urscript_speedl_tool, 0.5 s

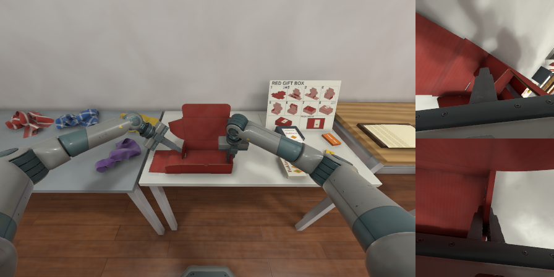R 112 617 495, 0 99 16, 100 0 -1, 9. L -149 585 532, 64 76 9, 53 -52 66, 0. Base. Head 0 43. Camera 1436, 0 69 72, 100 0 0

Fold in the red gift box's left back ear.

speedl(in_tool([0.000, 0.000, 0.000, 0.00, 0.00, 0.00]), a=5) # right
rq_move(254) # right
speedl(in_tool([-0.035, 0.055, 0.053, -0.02, 0.25, 0.99]), a=5) # left
rq_move(255) # left
set_base([0.000, 0.000, 0.000])
set_head([0.00, 0.00])
